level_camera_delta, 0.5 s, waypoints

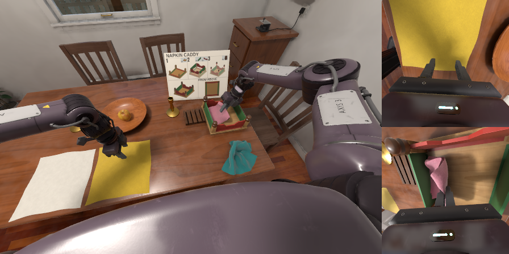R 194 591 520, -37 92 -8, 91 38 18, 3. L -311 554 237, 0 100 0, -19 0 98, 50. Base. Head -12 56. Camera 665, 0 83 56, 100 0 0

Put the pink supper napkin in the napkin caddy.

R526522504499500508497 L500500500 B500500500
